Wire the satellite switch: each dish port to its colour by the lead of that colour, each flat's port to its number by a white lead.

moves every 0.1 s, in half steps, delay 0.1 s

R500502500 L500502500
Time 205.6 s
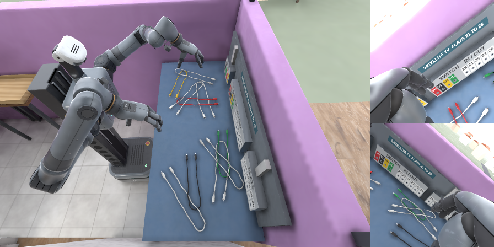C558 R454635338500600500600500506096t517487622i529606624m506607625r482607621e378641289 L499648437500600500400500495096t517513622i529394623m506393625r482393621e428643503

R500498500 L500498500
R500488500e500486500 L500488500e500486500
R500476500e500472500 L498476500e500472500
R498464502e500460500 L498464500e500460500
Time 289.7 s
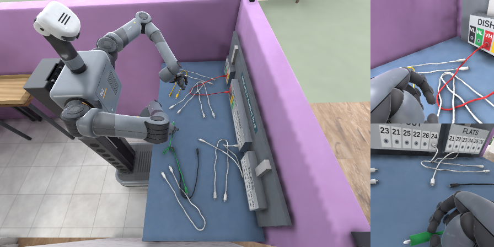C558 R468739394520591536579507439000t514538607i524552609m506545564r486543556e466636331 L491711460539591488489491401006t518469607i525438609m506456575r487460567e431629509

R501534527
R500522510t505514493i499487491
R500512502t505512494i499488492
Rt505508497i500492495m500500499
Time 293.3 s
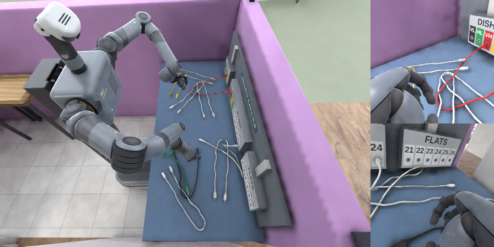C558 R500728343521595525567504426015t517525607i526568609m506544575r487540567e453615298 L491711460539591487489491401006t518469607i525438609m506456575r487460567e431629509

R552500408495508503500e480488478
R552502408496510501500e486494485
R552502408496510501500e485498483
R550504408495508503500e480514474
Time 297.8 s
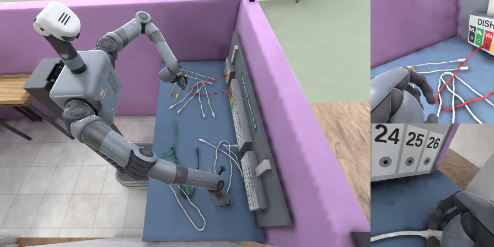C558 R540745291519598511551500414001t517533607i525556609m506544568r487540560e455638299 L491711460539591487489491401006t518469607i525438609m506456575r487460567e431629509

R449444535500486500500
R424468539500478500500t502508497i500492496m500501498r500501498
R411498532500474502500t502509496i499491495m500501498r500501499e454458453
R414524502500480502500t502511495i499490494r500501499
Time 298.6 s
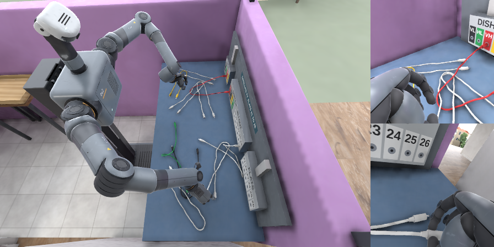C558 R515741293516598515568500426001t516533607i525556609m506545563r486542556e442623284 L490711459540591487489491401006t518469607i525438609m506456575r487460567e431629509

R496524489
Rt502507497
hold
R500502498
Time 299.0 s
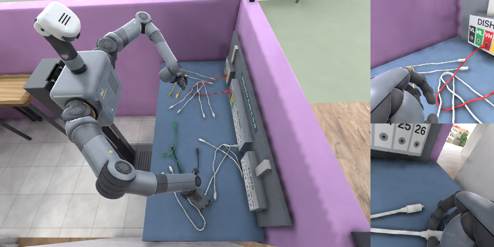C558 R513746290516598515568500426001t516533607i525556609m506545563r486543556e442626284 L491711460539591487489491401006t518469607i525438609m506456575r487460567e431629509

hold
Rt502505498i500495497
R500500500t501502499i500498499
R500498502t500499500i500501500
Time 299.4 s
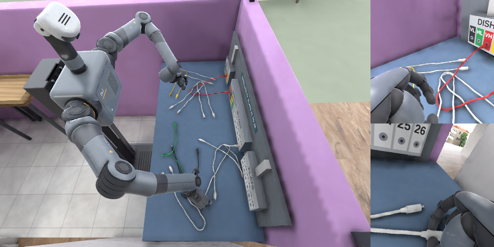C558 R514746289516598515568500426001t517533607i525556609m506545563r486543556e442626284 L491711460539591488489491401006t518469607i525438609m506456575r487460567e431629509

R498496500t500499500i500501500
R498496500t500498500i500502500
R500496500t500497500i500502500
R500492500t500495500i501507500m500499503r500499503
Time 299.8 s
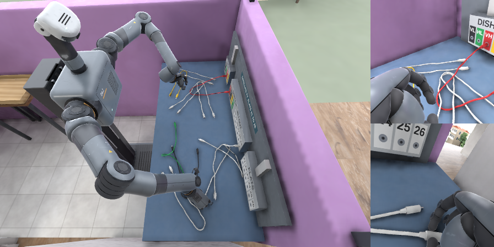C558 R513745289516598515567500426003t517531608i525557609m506545563r486543556e442625283 L491711460539591487489491401006t518469607i525438609m506456575r487460567e431629509

R500472500t500491501i501511500m500500506r500499505
R500452502t501494500m500500506r500500506
R498446502t501498500m500500506r500499506e469468480
R498452500m500500505r500499505e469478480
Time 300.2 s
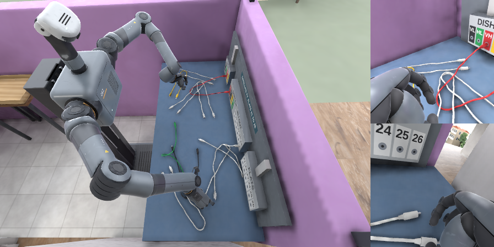C558 R514739289516598515568500426016t517523608i526568609m506544569r487542561e439621282 L491711460539591488489491401006t518469607i525438609m506456575r487460567e431629509

R500472500m500499504
Rr500500502
hold
Rm500500501
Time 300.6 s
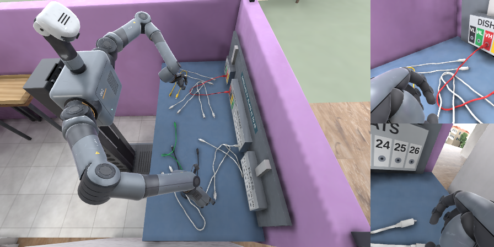C558 R513732290516598515568500426016t517524608i526569609m506544574r487541566e435618279 L490711459540591487489491401006t518469607i525438609m506456575r487460567e431629509

R498502500500502500500t500503500i500497500
R492496501502514500500t500505500i500494500
R485492503502530498500
R480492507503550496500i500496500
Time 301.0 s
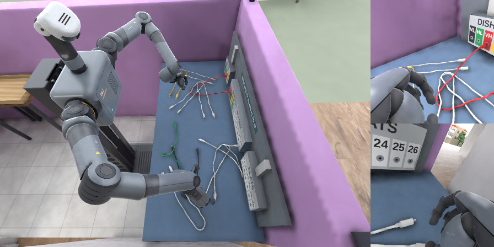C558 R513731290517598515564500423012t517526608i526566609m506543575r487541566e435618279 L491711460539591487489491401006t518469607i525438609m506456575r487460567e431629509

R478498510503562496500
R477500512503568496500t500501500
R475502512503568496500t500499499i500498499e531510522
R476502510503570496500t500504498i499494497m500500498r500500498
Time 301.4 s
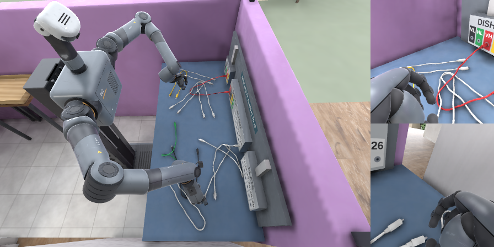C558 R509730291524597508527501404007t518529608i525562609m506543575r487541566e437620281 L491711460540591488489491401006t518469607i525438609m506456575r487460567e431629509

R478500510503570496500t500500499i500499499m500501500r500499500
R477502512503568496500t501505498i500496498m500500499r500500499
R475504512501568496500t499500501i500503501m500500501r500500501
R477504512499568496500t499499501
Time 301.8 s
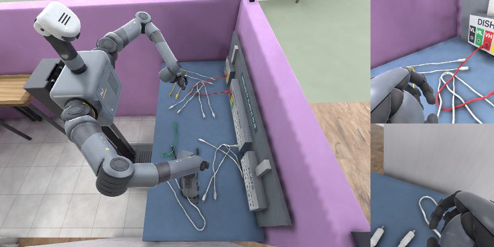C558 R504730292528596496475503403004t518531606i525559607m506544574r487540566e443623285 L491711460539591487489491401006t518469607i525438609m506456575r487460567e431629509

R479504512499568496500i500504502
R479504512499568496500t500499501
R480504510498568498500
R480504510498568498500
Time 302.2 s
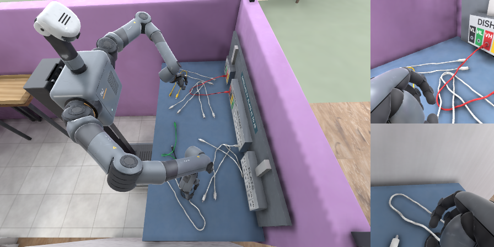C558 R499730294525595480431503428006t517530607i525562609m506544575r487540566e448628289 L491711460539591487489491401006t518469607i525438609m506456575r487460567e431629509

R480506510499568496500
R482506511497568495500
R482506511496568497500
R480506509496568499500
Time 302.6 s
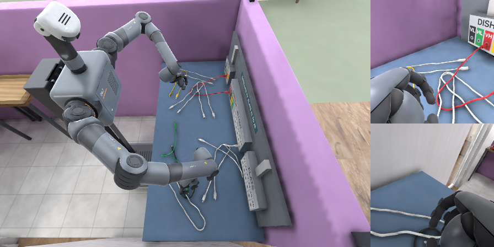C558 R494730296514594468404505472006t517530608i525562609m506544575r487540566e450634292 L491711460539591487489491401006t518469607i525438609m506456575r487460567e431629509

R482506509496568499500
R484508507496568499500e498516502
R484510507496568499500e492516497
R485510505496568499500
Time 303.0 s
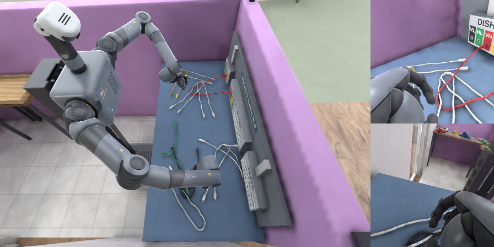C558 R490731298496592462403505523006t517530608i525562609m506544575r487540566e450640292 L491711460539591487489491401006t518469607i525438609m506456575r487460567e431629509

R485514505496564499500
R487516504498550500500
R489518502498534500500
R494512501
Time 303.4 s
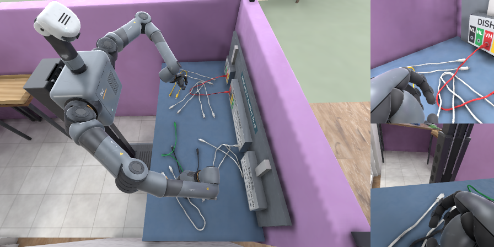C558 R486734300479591465423507563006t517530608i525562609m506544575r487540566e447644290 L491711459539591487489491401006t518469607i525438609m506456575r487460567e431629509

R498506502500504500500
hold
R500502500
B501500500
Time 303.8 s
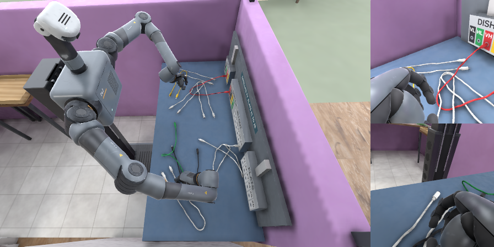C558 R485735300476591466428507569006t517530608i525562609m506544575r487540566e446645290 L491711460539591487489491401006t518469607i525438609m506456575r487460567e431629509

B508500500
B522500500
B537500499
B547500499
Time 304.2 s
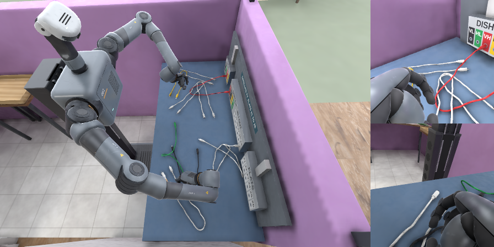C558 R488734300477591466428507569006t517530608i525562609m506544575r487540566e450645290 L493710459540591487489491401006t518469607i525438609m506456575r487460567e435629509

B552500499
B550500499
B543500499
B531500499
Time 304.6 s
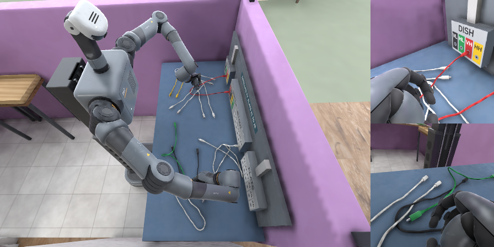C558 R511736300476591466428507569006t517530608i525562609m506544575r487540566e471645290 L517711460539591487489491401006t518469607i525438609m506456575r487460567e456629509

B516500500
hold
hold
hold
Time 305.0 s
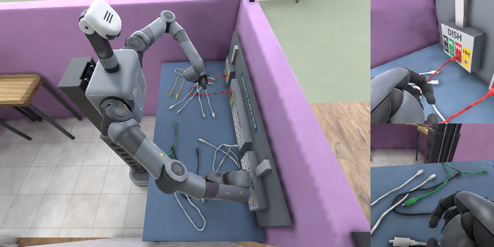C558 R519736300476591466428507569006t517530608i525562609m506544575r487540566e479645290 L525711459539591487489491401006t518469607i525438609m506456575r487460567e465629509

hold
hold
hold
hold
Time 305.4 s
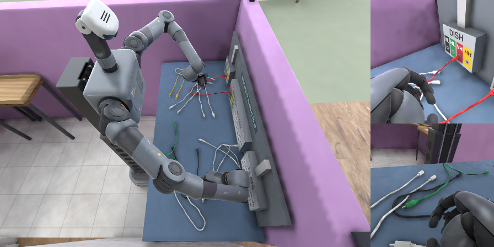C558 R518735300476591466428507569006t517530608i525562609m506544575r487540566e479645290 L524711460539591487488491401006t518469607i525438609m506456575r487460567e465629510

hold
R498500500
R500502500
R496512489
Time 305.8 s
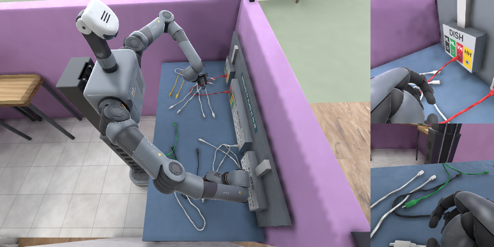C558 R518735300477591466428507569006t517530608i525562609m506544575r487540566e479645290 L524711460540591487489491401006t518469607i525438609m506456575r487460567e465629510

R491526474
R488540467
R488550475
R494544487500498500500
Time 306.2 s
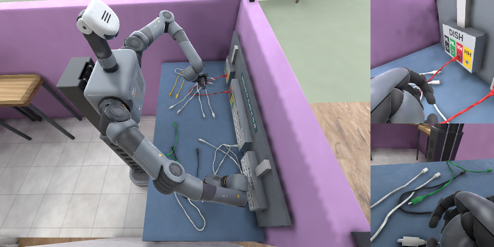C558 R517740295476591466428507569006t517530608i525562609m506544575r487540566e479648290 L524711460539591487489491401006t518469607i525438609m506456575r487460567e465629510

R499530496
R500516500
hold
hold
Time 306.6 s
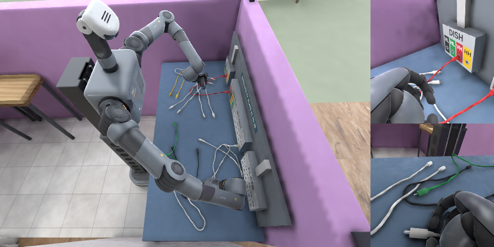C558 R516746294476591466428507569006t517530608i525562609m506544575r487540566e479652292 L524711460539591487489491401006t518469607i525438609m506456575r487460567e465629510

R500504500t500502500i500499500
R500506500t500506500i499495500
R500506500
Ri499495500
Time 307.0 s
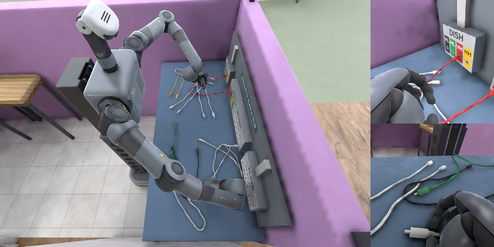C558 R516747294476591466428507569003t517533608i525561609m506544575r487540566e479653293 L524711459539591487489491401006t518469607i525438609m506456575r487460567e465629510

Rt500502500i500495500
Rt500502500i500495500
R500504500t500501499i500496498
Rt501508496i499491494m500500497r500500498
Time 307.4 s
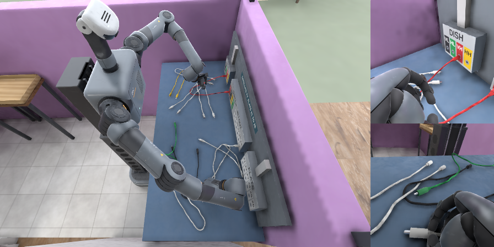C558 R516747294477591466427507569000t517536608i525555610m506544575r487540566e479653293 L524711460539591487489491401006t518469607i525438609m506456575r487460567e465629510

Rt502514493i499486491r500500497
Rm500500497
Rt502511495i499490494m500500497r500500497
R500500502t503512494i499489492m500500497r500500497
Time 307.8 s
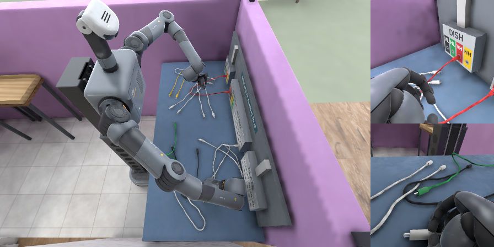C558 R516747294476591466428507569000t517537607i524553609m506544572r487541564e479653293 L524711460539591487488491401006t518469607i525438609m506456575r487460567e465629510

R500480502t503514493i499487491m500500497r500500497
R502454498500498500500t503513494i499488492m500500497r500500497
R509430494500484498500t503508496i500492495m500500497
R516418489498466498500t503506498i500494497m500500497r500501497
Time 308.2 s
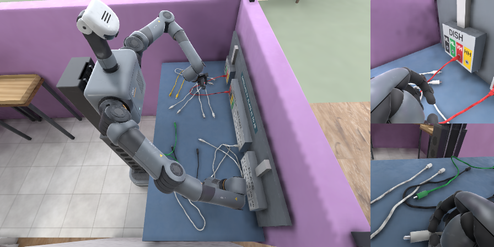C558 R516742294477591466427507568000t515538607i524553608m506544568r487541560e478649290 L524711460539591487489491401006t518469607i525438609m506456575r487460567e465629510

R521430486498448498500t503507497i500493496m500500497
R525452484498436498500t503509496i499491495
R530468481498432498500t503511495i499490494m500501498r500501499
R530476479499430496500t503509496i499491495
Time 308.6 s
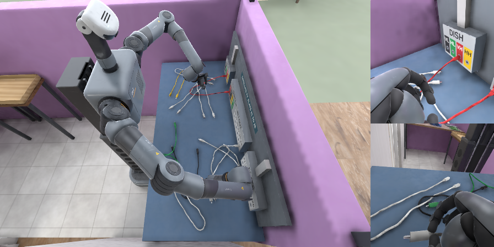C558 R521727290493591460408509538000t515537607i524553609m506544564r487542557e479637288 L524711460539591487489491401006t518469607i525438609m506456575r487460567e465629510

R531484477499430496500t503508496i499492495r500501499
R531490477499430496500t503507497i500493496
R533494478501430496500
R535498478501432496500
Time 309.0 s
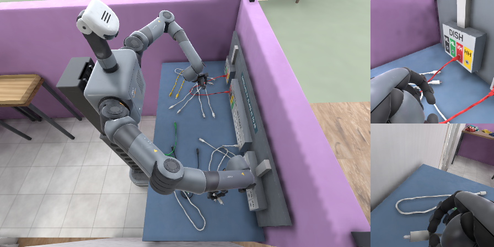C558 R529723286517591462402513486000t515537607i524553609m506545563r486543556e479630287 L524711460539591487489491401006t518469607i525438609m506456575r487460567e465629510

R539504477503430494500e486474487
R541512475503430496500t503509496i499491495e484480487
R547518476503430496500t503508496i499492495e488488490
R549526479503434496500t503510495i499491494
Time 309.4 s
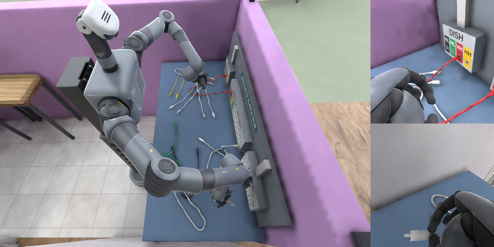C558 R538724282536591479422516439000t515537607i524552609m506545563r486543556e476626284 L524711460539591487489491401006t518469607i525438609m506456575r487460567e465629510

R545532486502456498500t503512494i499489493
R536534490502478498500t504513493i499488492
R523524496502490498500t504514493i499487491
Rt505516492i499486490
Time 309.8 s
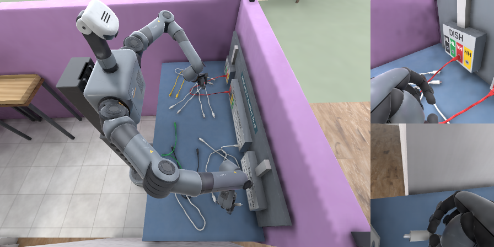C558 R548730279542591494447519417000t515537607i524552609m506545563r486543556e476628285 L524711459539591487488491401006t518469607i525438609m506456575r487460567e465629510

Rt504514493i499487491
Rt503509496i499491495
Rt503507497i499493496
hold
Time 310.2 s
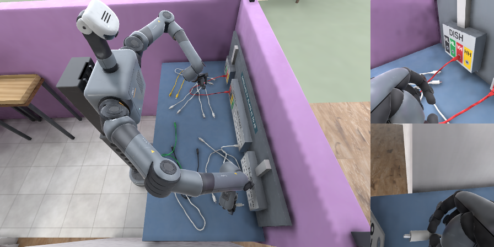C558 R549731279542591495449519416000t515538607i524552609m506545563r486543556e476628285 L524711460539591487489491401006t518469607i525438609m506456575r487460567e465629510

R510504500501498504500
R528504501502494511500
R536504503504494513500
R528502503t503509496i499492495
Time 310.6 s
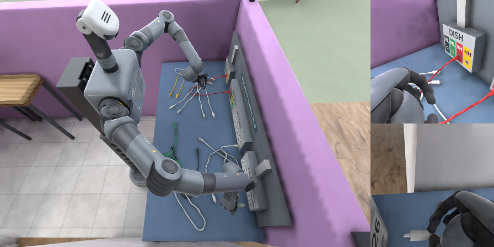C558 R552731279539592497450518415000t515537608i524552610m506545563r486543556e478630286 L524711459539591487488491401006t518469607i525438609m506456575r487460567e465629510

R514502501t503510495i499490494
Rt504512494i499489493
Rt503508496i499492495
hold
